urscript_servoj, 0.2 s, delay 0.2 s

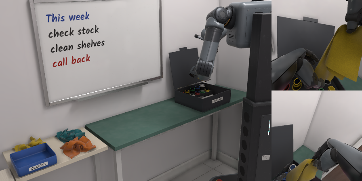R joints 92 12 -99 104 62 -106 173, 470 92 352, 27 2 -96, 55 -82 14, 0, tips 16 37 123, 24 51 125, 6 50 126, -13 48 121. L joints -22 24 -27 103 -51 -18 120, 483 159 206, 50 -54 -68, -83 -53 -19, 60, tips 16 -8 124, 27 -85 125, 6 -85 125, -16 -85 121. Torso joints 860. Base. Camera -1426 887 740, 95 -12 -30, -14 -99 -5
servoj([1.6014, 0.2089, -1.7279, 1.8106, 1.0882, -1.8570, 3.0123]) # right
rq_move(255) # right
set_thumb([0.016, 0.037, 0.123]) # right
set_index([0.024, 0.051, 0.125]) # right
set_middle([0.006, 0.050, 0.126]) # right
set_ring([-0.013, 0.048, 0.121]) # right
servoj([-0.3874, 0.4146, -0.4693, 1.7907, -0.8842, -0.3084, 2.0935]) # left
rq_move(95) # left
set_thumb([0.016, -0.008, 0.124]) # left
set_index([0.027, -0.085, 0.125]) # left
set_middle([0.006, -0.085, 0.125]) # left
set_ring([-0.016, -0.085, 0.121]) # left
set_torso([0.860])
set_base([0.000, 0.000, 0.0000])

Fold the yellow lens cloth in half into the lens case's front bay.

set_thumb([0.022, 0.072, 0.105]) # right
set_index([0.022, 0.030, 0.114]) # right
set_middle([0.006, 0.037, 0.118]) # right
servoj([-0.3798, 0.4084, -0.4758, 1.7869, -0.8830, -0.3158, 2.0892]) # left
rq_move(103) # left
set_thumb([0.017, -0.011, 0.124]) # left
set_index([0.027, -0.082, 0.125]) # left
set_middle([0.006, -0.082, 0.125]) # left
set_ring([-0.016, -0.082, 0.121]) # left
set_base([0.000, 0.000, 0.0001])
